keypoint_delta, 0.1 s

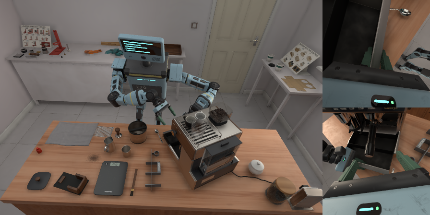R 85 879 879, 61 61 -50, -63 0 -78, 110. L 185 1036 927, -53 78 -32, -42 8 90, 24. Base. Camera 1075, 2 66 75, 100 -3 0

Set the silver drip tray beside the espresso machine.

R500500500 L502503497510497476490501520 B500500500
